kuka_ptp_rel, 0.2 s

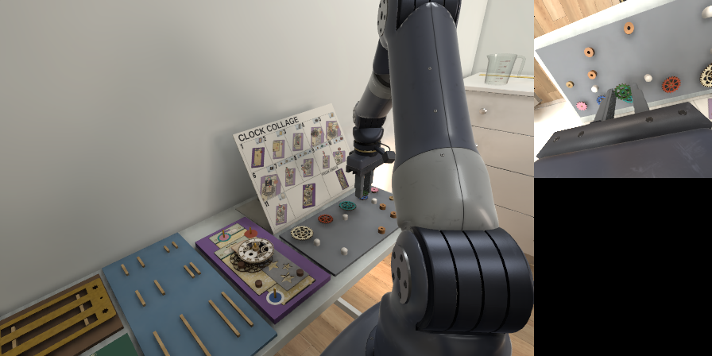R joints 45 48 78 0 53 -45, 417 -359 86, 0 -1 -100, -1 100 -1, 29. Torso joints 513. Base. Camera -15 310 537, 71 -54 -46, -63 -77 -7

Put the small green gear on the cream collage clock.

PTP_REL {A1 -4.76, A2 -2.97, A3 5.89, A4 -0.01, A5 -2.91, A6 4.77}
GRIP(0.0)
